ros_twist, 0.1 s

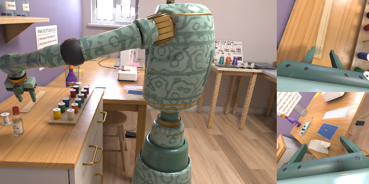R 184 -348 833, 84 -23 -49, -45 -80 -40, 110. L 621 314 898, 17 -42 -89, -92 -38 1, 48. Base. Camera -103 1052 1278, 25 -91 -33, -96 -28 6

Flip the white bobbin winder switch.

right_twist: {linear: {x: 0.000, y: 0.000, z: 0.000}, angular: {x: 0.00, y: 0.00, z: 0.00}}
right_gripper: {position: 0.110}
left_twist: {linear: {x: 0.044, y: 0.024, z: -0.130}, angular: {x: 0.00, y: 0.00, z: 0.00}}
left_gripper: {position: 0.048}
cmd_vel: {linear: {x: 0.000, y: 0.000}, angular: {z: 0.00}}
